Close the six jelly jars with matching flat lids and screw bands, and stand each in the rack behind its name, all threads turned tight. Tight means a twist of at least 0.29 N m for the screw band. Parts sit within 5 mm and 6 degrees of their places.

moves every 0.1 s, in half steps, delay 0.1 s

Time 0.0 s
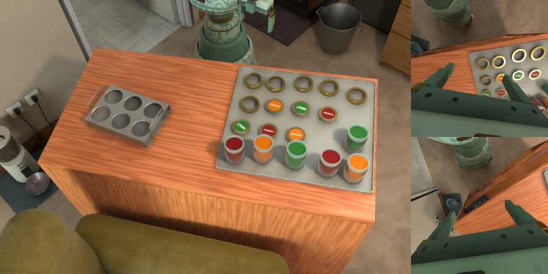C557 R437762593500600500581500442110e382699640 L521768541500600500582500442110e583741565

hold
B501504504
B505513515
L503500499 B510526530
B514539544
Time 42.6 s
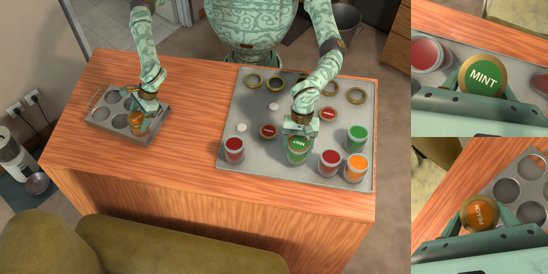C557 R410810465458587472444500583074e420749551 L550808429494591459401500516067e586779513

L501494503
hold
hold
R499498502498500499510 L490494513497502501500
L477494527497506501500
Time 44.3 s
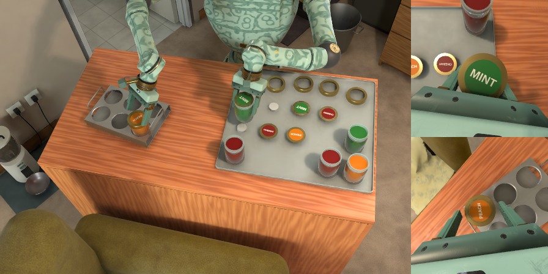C557 R412800467462586465431500573084e415743557 L505806476479591463413500549067e581784513

R542498545495400502500 L412492595500520500500
R543504547493398501500 L416496592500520500500e430498504
R545508551491396500500 L420504587500518500500
R546512553490398498500 L425512581499516502500
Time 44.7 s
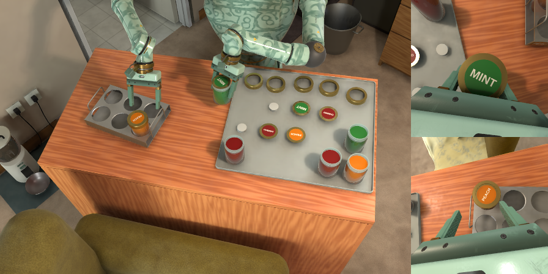C557 R420798476495584445400500509087e397745574 L486805496474591467422501562067e567782513

R548514559487398494500 L440524565499514502500
R551514567483400488503 L457536549502512501500
R556514577477404479500 L476536529
R562514587472410466500 L492532514499502502500
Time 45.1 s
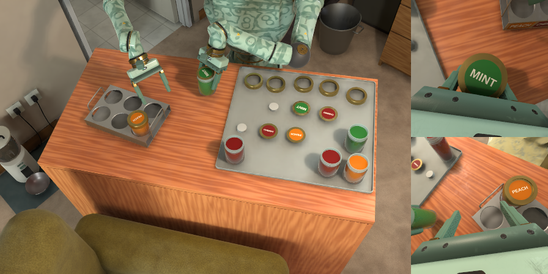C557 R431801489539578450422500438090e388756585 L472812510471591470429500570067e556786516

R567512595469430447500 L499522506
R565508595468450433504e481572553 L502512501
R553508583472468435500e488560547 L502506501
R540512563481482444500 L500504500500500500518
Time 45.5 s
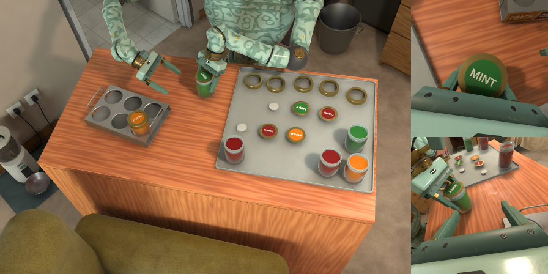C557 R445803508583545468464500407094e382771596 L471818512470590470430500571067e555790517

R525516542491490461500
R512518523495494481500
R505512509498496490500
R503504503
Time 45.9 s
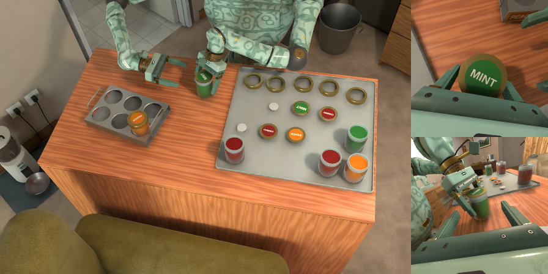C557 R450806518595516473473499404094e382779601 L471818512470590470430500571085e555790517

R502500501500500500500
hold
hold
hold
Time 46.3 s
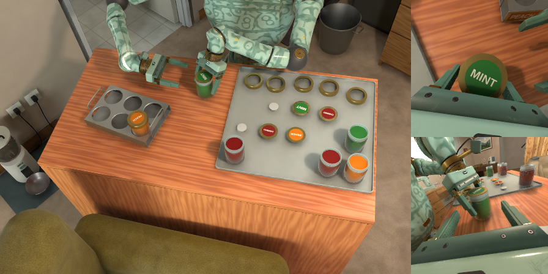C557 R451807518595514474474500404094e382780601 L471818512470590470430500571085e555791517

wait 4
L502482501
L502460501
L502436501502498501500
R501500503 L505420502504490502500
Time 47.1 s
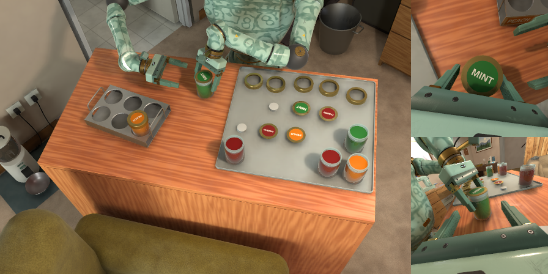C557 R451807518595514474474500404094e382780601 L471813512470590470429500571085e555787516

L522424505515464506500
L539444511528436510500
L552468512534416513500
L555490514536408514503e543452493
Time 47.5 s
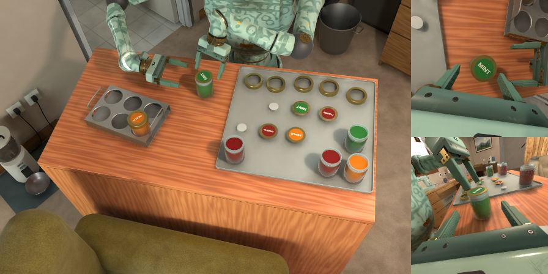C557 R451807518595514474474500404094e382780601 L477798513474593473410487542085e557772514

L557504514534406513500
R503500499 L558512512533404510500
R512504497 L556518512531402509500
R524508495 L557520514530402507504
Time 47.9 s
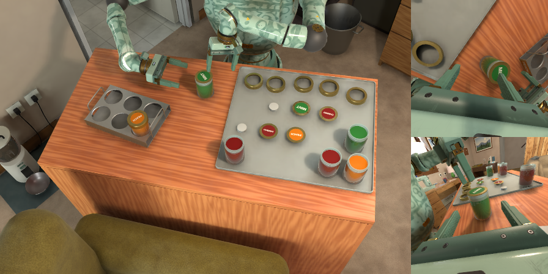C557 R451807518595514474474500404094e382780600 L489799516481596480408476468085e567762512

R531510494 L557522514526402505500
R532510492 L557522514525402502500
R529510493 L557524514523400502500e539474506
R527510494 L555524514522400501500
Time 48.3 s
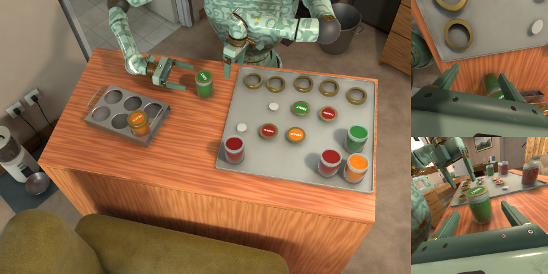C557 R458810516596514474474500404094e383782597 L502804519489599488457484411089e577754513

R517506497 L555524514519402497500
L555526514518402495503
L549526513513412495500
L542524510511426496500
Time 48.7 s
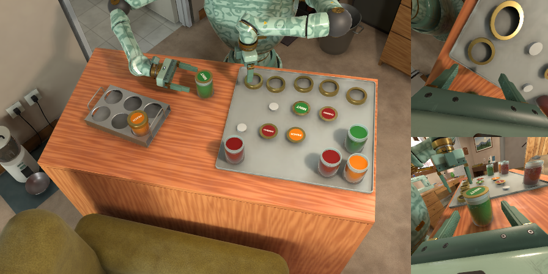C557 R460811515595514474474500404094e384783595 L513810522497600496529497404092e585748515

L530522507508450497500
L517518505503470497500
L507510503
L501502503501498498500
